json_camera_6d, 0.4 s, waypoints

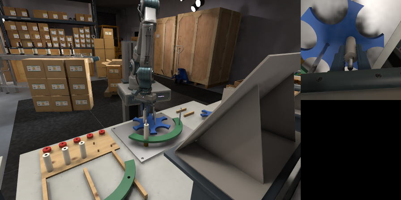R -29 76 837, -2 93 36, -88 -19 44, 20. Base. Camera 470, 2 -93 -36
{"arm": {"position": [-0.029, 0.076, 0.837], "rotation": [-0.483, 0.306, -0.821, -0.875, -0.189, 0.445], "gripper": 0.020}, "base": [0.000, 0.000, 0.000]}

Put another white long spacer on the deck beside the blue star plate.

{"arm": {"position": [-0.028, 0.076, 0.837], "rotation": [-0.482, 0.305, -0.822, -0.876, -0.187, 0.444], "gripper": 0.038}, "base": [0.000, 0.000, 0.000]}
